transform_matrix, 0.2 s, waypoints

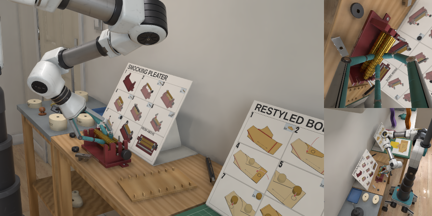R 356 51 66, 66 9 -75, 74 11 67, 26, tips 0 -17 202, 18 9 199, -18 9 199. Camera 4 -1041 500, 44 85 -28, 89 -45 3
matrix: -0.140 0.738 0.660 0.356 0.990 0.111 0.086 0.051 -0.010 0.666 -0.746 0.066; gripper: 0.026; thumb: 0.000 -0.017 0.202; index: 0.018 0.009 0.199; middle: -0.018 0.009 0.199

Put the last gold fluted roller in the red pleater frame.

matrix: -0.140 0.740 0.658 0.356 0.990 0.111 0.086 0.052 -0.010 0.664 -0.748 0.062; gripper: 0.011; thumb: 0.000 -0.003 0.198; index: 0.016 0.012 0.200; middle: -0.016 0.012 0.200
